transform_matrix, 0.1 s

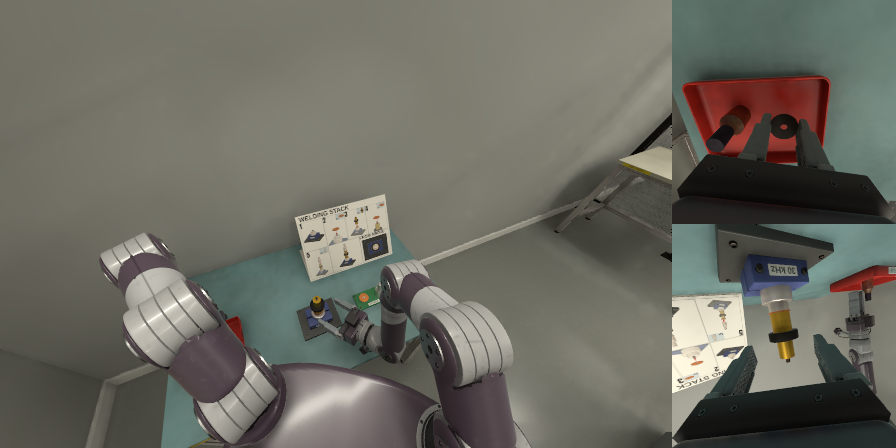R 343 98 136, 40 88 -25, -91 41 0, 80. L 225 471 58, 0 0 -100, 39 -92 0, 36. Base. Camera 22 18 886, 70 13 -70, 19 -98 0
right matrix: -0.101 -0.912 0.398 0.343 -0.228 0.411 0.883 0.098 -0.968 -0.002 -0.249 0.136; gripper: 0.080
left matrix: 0.919 0.395 -0.001 0.225 0.395 -0.919 0.004 0.471 0.001 -0.004 -1.000 0.058; gripper: 0.036
base: 0.000 0.000 0.000

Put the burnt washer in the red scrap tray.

left matrix: 0.919 0.395 -0.001 0.225 0.395 -0.919 0.004 0.471 0.000 -0.004 -1.000 0.052; gripper: 0.001
